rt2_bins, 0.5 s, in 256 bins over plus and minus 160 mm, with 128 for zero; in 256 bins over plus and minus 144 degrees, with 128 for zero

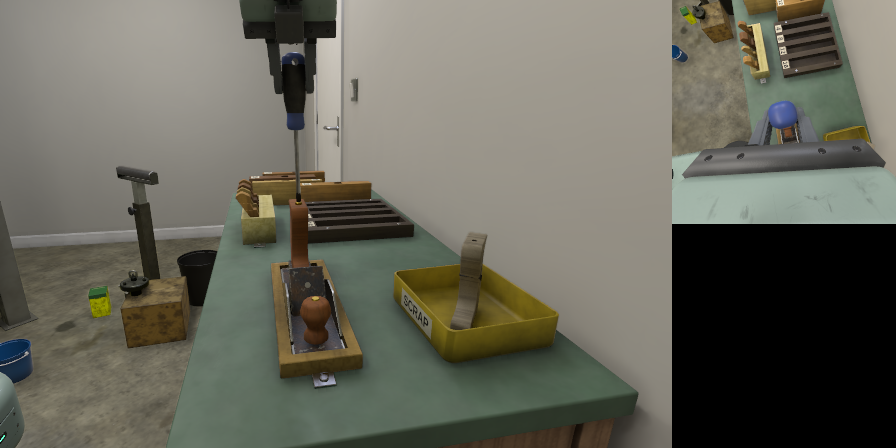R 513 279 313, 8 55 -83, 99 -11 2, 32. Camera 464 -307 287, 17 94 -30, 98 -18 0

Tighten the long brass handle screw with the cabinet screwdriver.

0 128 129 128 128 128 111 255
